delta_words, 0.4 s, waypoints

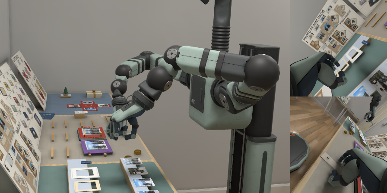R -68 465 1557, 10 99 1, 2 1 -100, 19, tips 14 18 91, 14 61 92, 5 37 62, -8 34 56. L -54 335 1048, -1 100 0, 98 1 22, 9, tips 15 -24 91, 15 -55 92, 5 -37 62, -8 -34 55. Base. Camera 469, 1 19 98, 100 -3 0

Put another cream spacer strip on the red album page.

R down 8 away 1 tipaway 0 open 1t500500500i500501500m500499500r500500500 L close 1t500500500i500500500m500500500r500500500 B500500500
